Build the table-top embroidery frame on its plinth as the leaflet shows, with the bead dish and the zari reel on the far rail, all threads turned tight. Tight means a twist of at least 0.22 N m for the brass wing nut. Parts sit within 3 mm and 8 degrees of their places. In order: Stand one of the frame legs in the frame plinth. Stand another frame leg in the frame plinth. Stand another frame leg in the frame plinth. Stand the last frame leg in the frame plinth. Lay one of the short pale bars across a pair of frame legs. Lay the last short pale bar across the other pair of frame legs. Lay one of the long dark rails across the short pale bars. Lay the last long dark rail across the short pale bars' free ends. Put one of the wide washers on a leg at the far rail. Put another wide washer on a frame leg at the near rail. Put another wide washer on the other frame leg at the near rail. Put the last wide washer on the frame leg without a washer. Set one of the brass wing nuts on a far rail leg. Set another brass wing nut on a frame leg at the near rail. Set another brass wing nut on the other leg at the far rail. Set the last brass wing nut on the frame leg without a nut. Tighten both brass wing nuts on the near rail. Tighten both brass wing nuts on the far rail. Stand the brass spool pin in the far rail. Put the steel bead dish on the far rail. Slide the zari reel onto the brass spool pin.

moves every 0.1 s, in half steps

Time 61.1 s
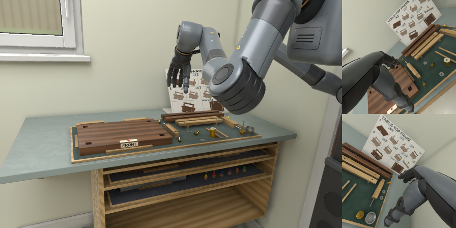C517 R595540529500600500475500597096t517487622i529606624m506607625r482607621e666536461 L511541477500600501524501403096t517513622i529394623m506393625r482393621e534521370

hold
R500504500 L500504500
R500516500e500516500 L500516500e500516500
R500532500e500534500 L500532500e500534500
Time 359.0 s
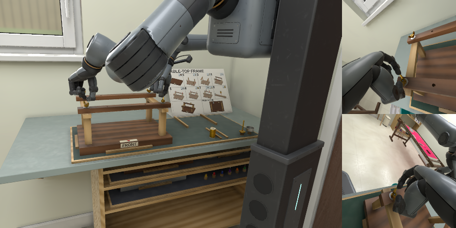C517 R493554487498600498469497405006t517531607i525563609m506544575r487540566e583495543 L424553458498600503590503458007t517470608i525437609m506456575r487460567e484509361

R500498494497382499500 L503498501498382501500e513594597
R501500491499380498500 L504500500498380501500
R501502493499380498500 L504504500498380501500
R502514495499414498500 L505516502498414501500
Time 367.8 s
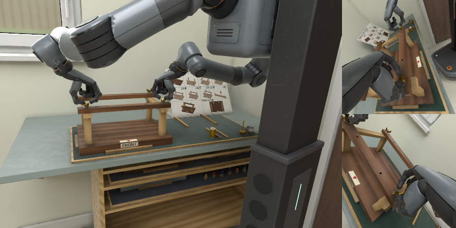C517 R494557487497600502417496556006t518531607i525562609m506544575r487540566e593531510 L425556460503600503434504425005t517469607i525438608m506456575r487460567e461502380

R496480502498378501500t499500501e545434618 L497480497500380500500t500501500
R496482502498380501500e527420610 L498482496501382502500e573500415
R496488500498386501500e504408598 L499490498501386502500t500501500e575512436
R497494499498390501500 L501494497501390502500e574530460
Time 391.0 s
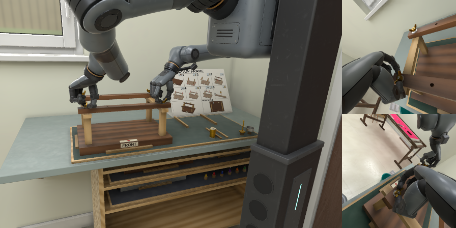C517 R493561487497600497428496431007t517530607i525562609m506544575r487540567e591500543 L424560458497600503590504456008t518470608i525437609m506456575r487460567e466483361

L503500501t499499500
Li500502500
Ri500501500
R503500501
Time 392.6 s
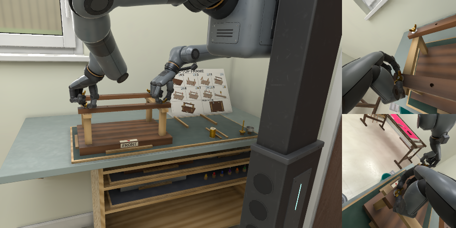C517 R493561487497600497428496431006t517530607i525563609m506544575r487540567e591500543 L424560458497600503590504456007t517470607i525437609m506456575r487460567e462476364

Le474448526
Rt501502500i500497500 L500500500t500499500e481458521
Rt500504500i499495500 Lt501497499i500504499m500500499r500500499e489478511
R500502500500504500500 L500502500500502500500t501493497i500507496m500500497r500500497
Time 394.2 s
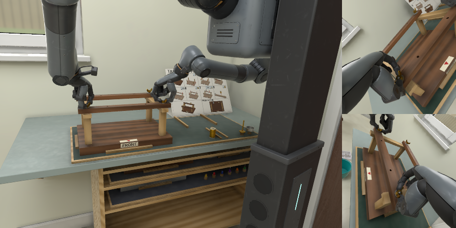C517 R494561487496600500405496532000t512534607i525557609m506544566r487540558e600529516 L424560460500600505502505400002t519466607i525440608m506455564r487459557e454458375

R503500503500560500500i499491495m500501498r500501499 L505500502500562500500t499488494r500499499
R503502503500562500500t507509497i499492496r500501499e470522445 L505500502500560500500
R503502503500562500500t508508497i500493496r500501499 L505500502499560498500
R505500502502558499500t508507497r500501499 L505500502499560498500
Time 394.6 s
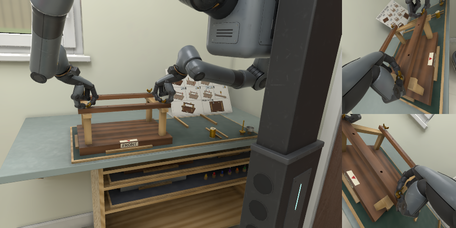C517 R494561487497600502432496574001t511534607i525557609m506545563r487542557e594534504 L424560460502600504454505411003t520466606i525440608m506455564r486458556e451465379

R505500502502546499500i499494497 L504500500500546500500
R503500503500530500500t508506498 L504500500500530500500
R505500502500516500500t509507498 L506500500498516501500
Rt507506498i500495497
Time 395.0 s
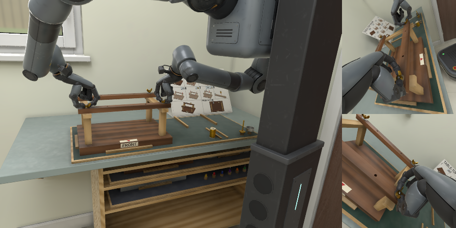C517 R494561487497600503451496587001t511534607i525557609m506545563r486543556e590535497 L424560461503600504435504424002t520466606i525440608m506455564r486458556e449469383

L504500498500502500500
Lt498488495
Rt506505498i500496497 L504500500500500500500t498490496i499510495
R503502501500492500500t505503499i500499498m500499502r500499502 L504500498500494500500t500496498i500504498
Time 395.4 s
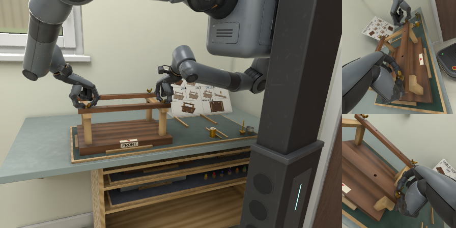C517 R494561487498600504452496588001t512534607i525557609m506545563r486543556e590535496 L424560460503600503434504425002t519466606i525440608m506455564r486458556e449469383

R503500501500486500500t504497501i501505499m500500506r500498506 L504500498500488500500t501500500i500499500
R503500501500488500500t503493501i501509500m500499510r500499506 L504500498500490500500t501501500
Rt503492501i501509500m500500509r500499506 L504500498502494499500t500502500i500498500
R501492502499488498500t504492502i501508501r500499505 L503492501502488499500t500503500i500498500
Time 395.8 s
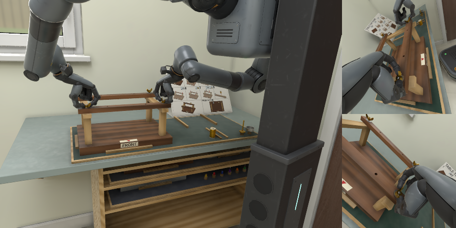C517 R495561488497600504446495584009t514529607i526565609m506544573r487541563e591535498 L424560460503600504439505421005t519468606i525439608m506455564r486458556e449468382

R499482498497478499500t505494500m500500502 L503482501500478500500t500505501i500495500m500500501r500500501
R499472498498482501500t504496500i500501500r500500502 L500470500501482502500t499506501i500495500m500501505r500501505
R501468497i500499500e492494512 L500466500t499504501m500500506
R499478498t501500500 L498476501i500499501m500500506r500501505
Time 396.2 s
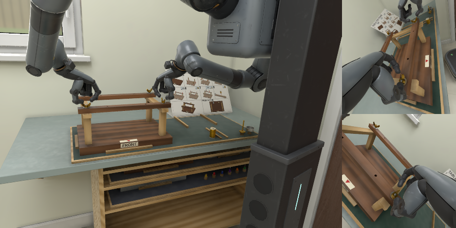C517 R495556488497600503437496578017t519523608i526568609m506544575r487540566e592534502 L425555460502600504448504415013t518474607i526433608m506456568r487458560e451463379

Rt499502500 Lm500500506r500501505
R498498501t499503500 Lt499500500r500501505
Rt499502500 Lm500501503
Lr500500502
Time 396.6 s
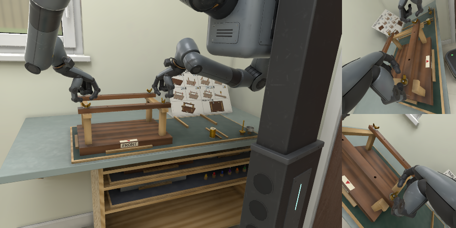C517 R494555488497600503437496578014t518525608i526567609m506544575r487540567e591534502 L424554460502600504448505415013t517474607i526433609m506456574r487460566e451462379

Lm500500501
L503498501
L503498501
hold
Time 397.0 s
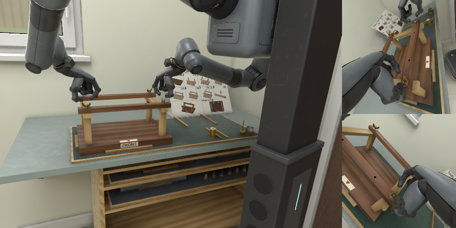C517 R495554488497600503437496578014t518525608i526567609m506544575r487540567e591534502 L425554460502600504448505415013t517474607i526433609m506456575r487460566e451462379

hold
R500504500500474500500t499504500i499495500 L500502500500484500500t500496500i500504500
R498508501500446500500 L499506498500468500500t501496499i500504499m500500499
R499516503500436500500 L502514499500460500500t500499500i500502500m500501500
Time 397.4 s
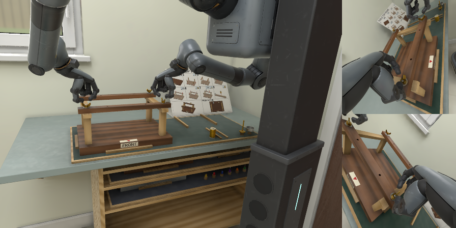C517 R494556487497600502420496560009t517528608i525563609m506544575r487540567e594533507 L424555460502600504461505408008t518471607i525437609m506456575r487460566e452461378

R501520502500440500500t500499499e536476559 L503520501500462500500t500499499i500502499m500501500
R501522502500460500500t501503498i500496498m500500498r500500499 L500522500500478500500t500495498i499506497m500500498r500500498
R500522500t500501500i500501500m500500501r500500501 L499522498t500500501i500500501m500499500r500500501
R497516499t501501499i500498499m500500499r500500499 L499516498t500498500i500503500m500500499r500500499
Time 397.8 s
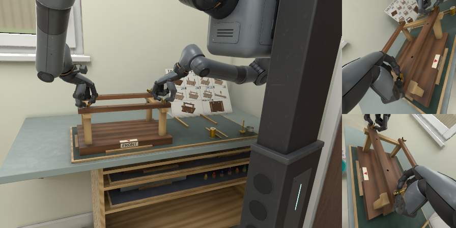C517 R494560488497600502408496540006t517530607i525562608m506544575r487540567e599529515 L425559460502600504474505403005t517469607i525439608m506456574r487460566e453461376

Rt500500501i500502501m500500501r500500501 Lt500501502i500497502m500500501r500500501
R502502499 Lt500501501m500500501
hold
L501500502t500501500
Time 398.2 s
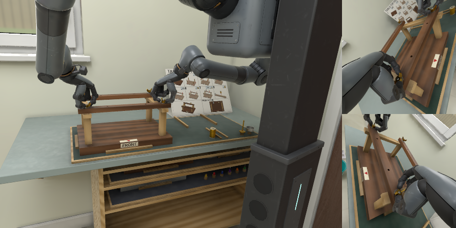C517 R494561488497600502408496540007t517530608i525563609m506544575r487540567e600530514 L425560460501600505474505404007t517470608i525437609m506456575r487460567e453461376

hold
L500500500500498500500
Rt500502500i500499500 Lt500499500i500501500
R500500500500506500500t500501500i500495500 L500500500500506500500t500495500i500505500
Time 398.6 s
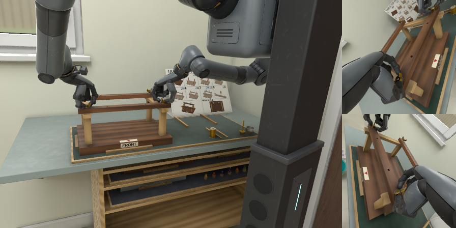C517 R494561487497600502408496540007t517530608i525563609m506544575r487540567e600530514 L425560460501600504475505403007t517470608i525437609m506456575r487460567e453461376

R500500500501512502500 L500502500500514500500
R500500500501516502500i500497500 L500502500500518500500t500501500i500503500
R500500500500520500500t501505498i500498498m500500499r500500499 L501502502500518500500t500498498i500503498m500500499r500500499
R500502500500520500500t502510496i500494496m500500497r500500497 L501502502500518500500t501492496i499508495m500500497r500500497
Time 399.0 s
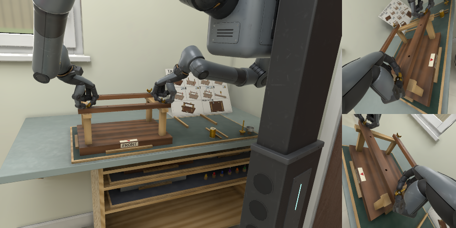C517 R494561487496600502415496552004t517530608i525558608m506544574r487540567e599531511 L425560460502600504462505407003t518468607i525442609m506456574r487460566e452463378

R500500500500518500500 L500500500500518500500t502486493i499511492
R498500501500512500500t502511495i499493496m500500497r500500497 L500500500500514500500t501487494m500500497r500500497
R498500501500506500500t503512494i499492495m500500497r500500497 Lt501486494i499512493m500500497r500500497
Rt503514493i499491494m500500497r500500497 Lm500500497r500500497
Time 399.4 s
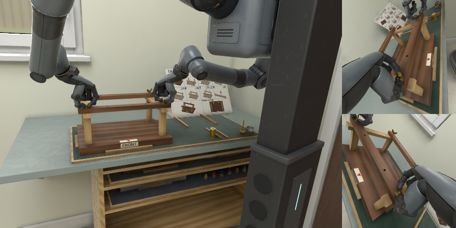C517 R495561487497600502419496558004t516531608i525558608m506544570r487540562e598532508 L425560460502600504456505411002t518467607i525442609m506456570r487459562e451465379

Rt504515493i499489494m500500497r500500497 Lt501487495m500500497r500500497
Rm500500497r500500497 L501500502t501488495i499511494m500500497r500500497
R499500503500510500500m500500497 L501500502500510500500m500500497
R501500502500524500500t504514493i499490494m500500497r500501497 L501500502500524500500m500500497r500499498
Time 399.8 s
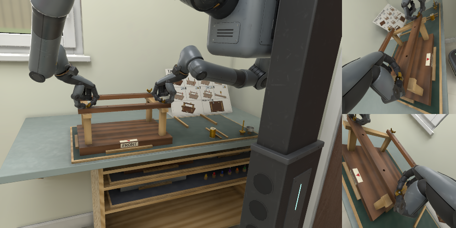C517 R495561487497600502420496560003t515531608i525558608m506544567r487540559e597533507 L425560460502600504454505412002t518467607i525442609m506456567r487459559e451465379

R501500502500532500500 L501500502500532500500t500489495i499510494m500500497
R501500502500532500500m500501498e480508474 L503500501500534500500m500499498r500499499
R501500502501522502500t505513494i499491495m500501498r500501499 L503500501500524500500r500499499
R501500502501510502500 L503500501499512498500m500499499r500499499
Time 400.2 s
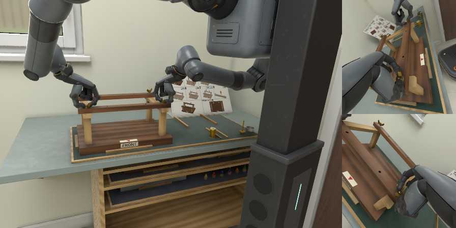C517 R495561487497600503435496576004t514531608i525558608m506545564r487542557e594535502 L425560461502600504436505423003t519467607i525441609m506455564r487458557e449469382

Rt506513494r500501499
L504500498
Ri499492495
R501500502500508500500 L504500498500508500500
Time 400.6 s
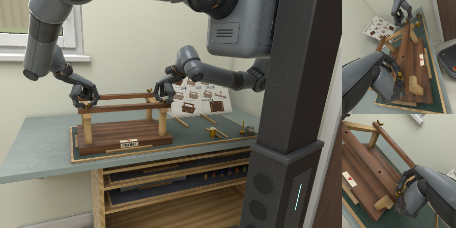C517 R495561487497600502435496576004t514531608i525558608m506545563r486543556e594535502 L425560461503600504435505424003t519467607i525441609m506455563r486457557e449469383

R501500502500516500500t507512494 L504500498500516500500
R501500502500520500500 L504502498500522500500
R501500502502522499500 L504500498500524500500
R503500503502516499500 L506500498500516500500
